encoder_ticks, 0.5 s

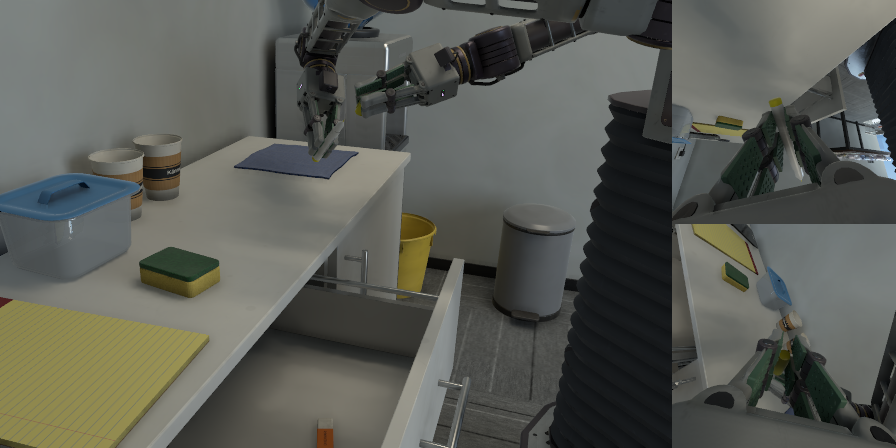R joints 90 -16 -103 82 -161 22 -143, 410 475 941, 24 92 -32, 78 2 63, 14. L joints 102 48 -127 68 102 -115 12, 505 514 847, -70 27 -66, -13 -96 -26, 14. Torso joints 241. Camera -485 978 1122, 83 -41 -37, -44 -90 2
3071,1866,873,2980,213,2302,424,14,3207,2600,600,2822,3209,737,2180,14,241

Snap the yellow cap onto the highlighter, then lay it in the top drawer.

3088,1856,867,2978,210,2280,410,0,3232,2542,514,2787,3294,740,2192,0,241
